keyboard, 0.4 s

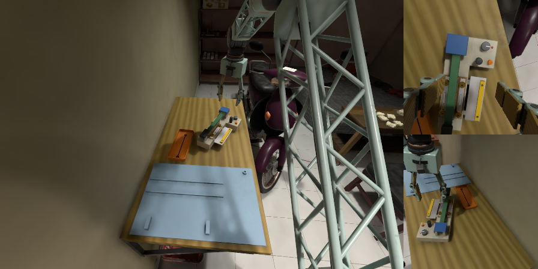R 168 509 873, 0 100 2, 87 1 -50, 100. Camera 760, 0 68 74, 100 0 0

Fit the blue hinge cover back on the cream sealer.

> s1
